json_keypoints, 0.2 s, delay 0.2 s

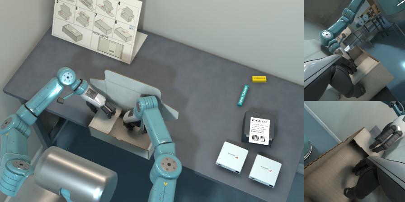R 562 94 826, 9 -28 -96, -8 96 -28, 50, tips 15 14 124, 21 80 124, 4 80 125. L 531 242 874, 5 -23 -97, -10 97 -23, 50, tips 17 -15 124, 21 -79 125, 4 -81 125. Base. Camera -143 -414 2454, 44 28 -85, 51 -86 -1
{"right": {"points": [551.2, 127.8, 940.9, 564.8, 60.8, 836.2, 559.3, 128.1, 816.1], "thumb": [15.1, 14.3, 124.1], "index": [21.1, 79.9, 124.4], "middle": [4.3, 79.7, 124.9]}, "left": {"points": [525.7, 269.8, 990.6, 528.0, 276.3, 865.7, 534.9, 208.4, 882.0], "thumb": [17.0, -14.7, 124.4], "index": [21.4, -78.9, 125.4], "middle": [4.0, -80.7, 124.9]}, "base": [0.0, 0.0, 0.000]}

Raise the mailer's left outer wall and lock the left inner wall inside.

{"right": {"points": [552.3, 127.7, 925.5, 566.2, 52.8, 824.5, 560.6, 128.7, 799.3], "thumb": [15.2, 14.3, 124.1], "index": [21.0, 99.2, 123.7], "middle": [4.3, 80.4, 125.4]}, "left": {"points": [529.9, 256.0, 981.9, 530.1, 275.7, 857.9, 537.6, 203.4, 868.2], "thumb": [15.0, -12.5, 124.5], "index": [21.4, -81.3, 125.3], "middle": [4.0, -81.8, 124.9]}, "base": [0.0, -0.1, 0.000]}
